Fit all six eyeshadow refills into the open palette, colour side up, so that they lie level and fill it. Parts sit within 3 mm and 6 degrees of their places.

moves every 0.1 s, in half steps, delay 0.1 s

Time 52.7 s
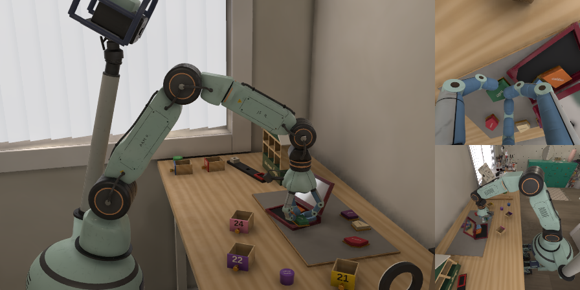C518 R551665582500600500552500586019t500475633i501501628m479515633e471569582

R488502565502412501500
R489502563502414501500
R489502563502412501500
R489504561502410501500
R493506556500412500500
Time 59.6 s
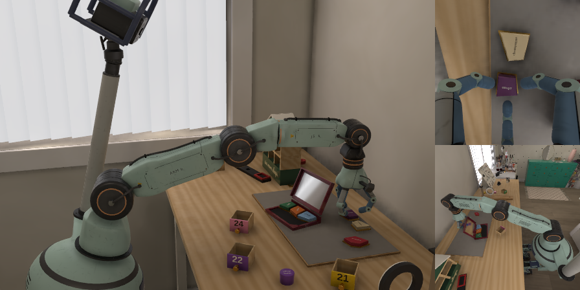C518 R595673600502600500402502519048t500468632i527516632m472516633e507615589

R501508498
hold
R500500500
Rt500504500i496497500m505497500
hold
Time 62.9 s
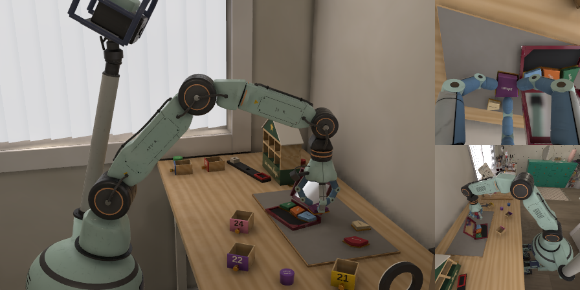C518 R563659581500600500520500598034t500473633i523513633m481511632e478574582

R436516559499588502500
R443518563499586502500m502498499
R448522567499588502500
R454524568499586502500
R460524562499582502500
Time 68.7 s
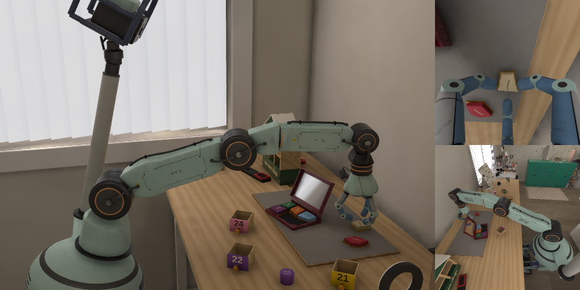C518 R598671583505600500599495485039t500472633i524513632m476514633e508615580

R500512500
R502514501
R500514500
R500512500
R500508500
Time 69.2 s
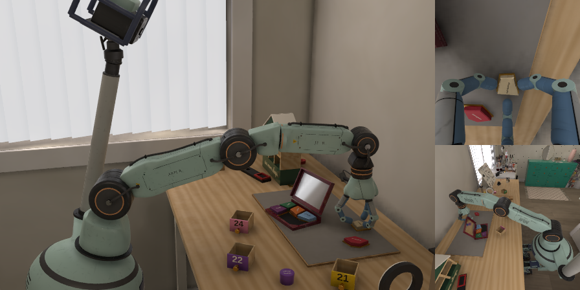C518 R598674583505600500599495485039t500472633i524513632m476514633e508615580

hold
R500502500
hold
Rt500506500i496498500m505497500
hold
Ri496498500
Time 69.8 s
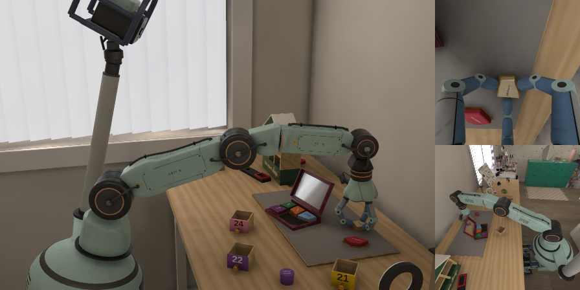C518 R598675583505600500599495485032t500477633i521512632m480512633e508615580

Rt500503500i496498500m505497500
Rt500498500i499500500m501500500
Rt500500499i497498498m504498498
Rt500502497i495497496m505497496
Rt500502498i496498497m503498497
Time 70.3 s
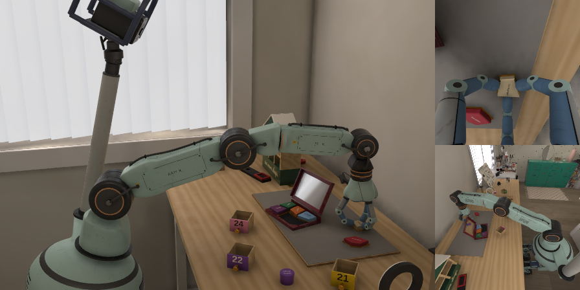C518 R598675583505600500599495485029t500477632i520511632m482510633e508615580

Rm504498497
Rt500503499i496497498
hold
hold
R500494500
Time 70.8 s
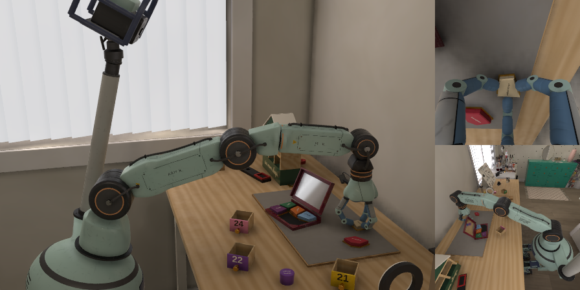C518 R598675583505600500599495485029t500476632i520511632m483510632e508615580

R500486500
R495474496
R488464490500498500500
R471460477500490500500t500504498m503498499
R453460466500478500500
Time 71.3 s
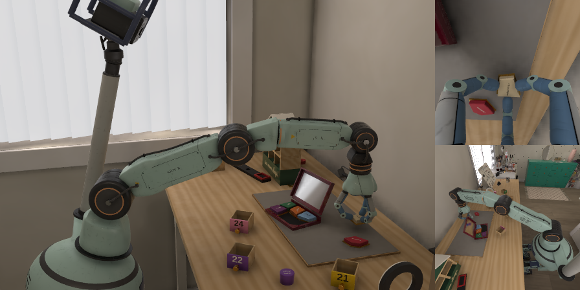C518 R595668580505600500599495488029t500476633i520511632m483510632e505607580

R433462457499460502500i495497497
R419468455499444502500t500504497i494496497m504497498
R410476465499434502500t500505497i494496496
R401482483497426503500i493495496m505496497
R405496515497424503500
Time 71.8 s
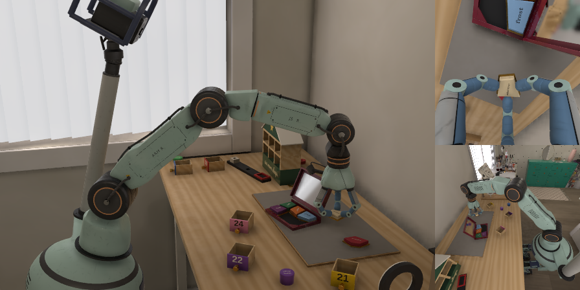C518 R573660571504600502591495540029t500476632i520512632m482510632e485580577

R412510546499424504500
R425520568501424504500
R437524578501424502500
R447526579501426502500
R454524575499432502500
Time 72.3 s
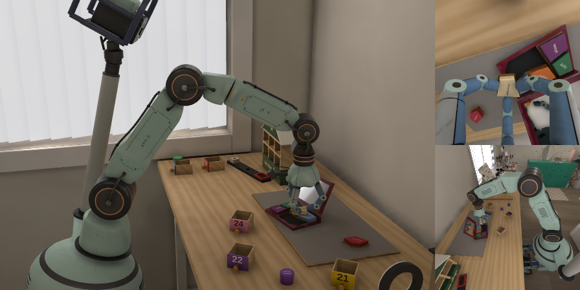C518 R553665588501600503542497591029t500476632i520512632m482510632e472569583

R466520561501444502500
R478516542502460501500
R490512522502478501500i495496497m504497498
R497506510t500504498i496496498m502498499
R499504502
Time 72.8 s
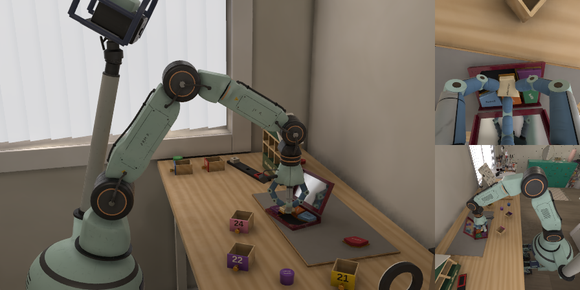C518 R548669599500600504510496599029t500476632i520512632m482510632e470568586

Ri496496497
Rm503498498
hold
hold
R499504498505502491500
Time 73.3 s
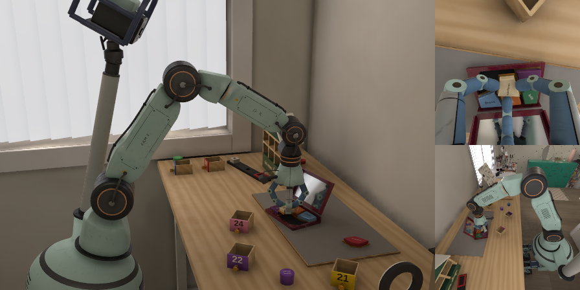C518 R548669599500600504511496599029t500476632i520511633m482510632e470568586

R497508497509504484500i495495496
R497510497508502486500
R501512498504500493500
R500510500501500496500t500505497m504498498
R500506500i494495496
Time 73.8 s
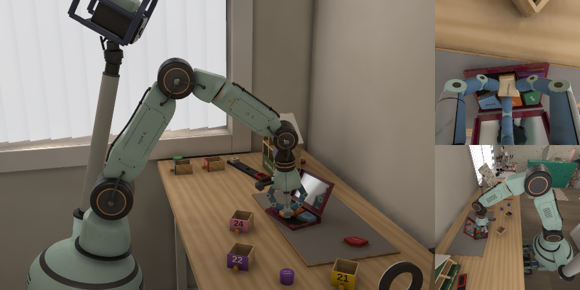C518 R548672598510599509512490599029t500476632i520511632m482509632e466566585

R498502499
R498502499t500504498i495496497m503498499
Rt500501499i498499499m501499499
R500500500499500502500t500499500i501501500m499501500
Rt500496500i503502500m497502500
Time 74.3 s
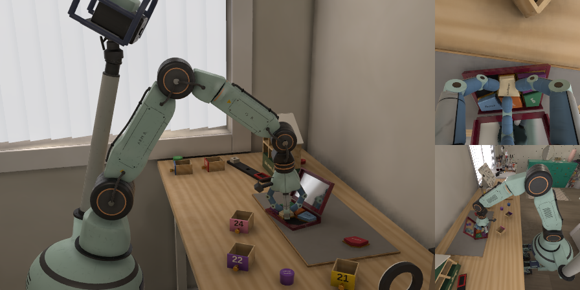C518 R547672598509599509512490599029t500476632i520512632m482510632e466566585

hold
Rt500498500i502501500m496503500
hold
Rt500501500
R500496500
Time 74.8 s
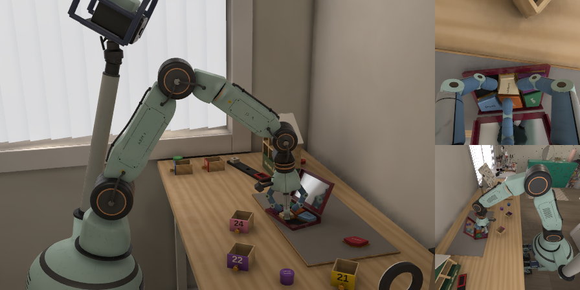C518 R547672598509599509512490599036t500473632i523513632m478513632e467566585

R500488500
R504480493
R511474482
R521476462
R533482443
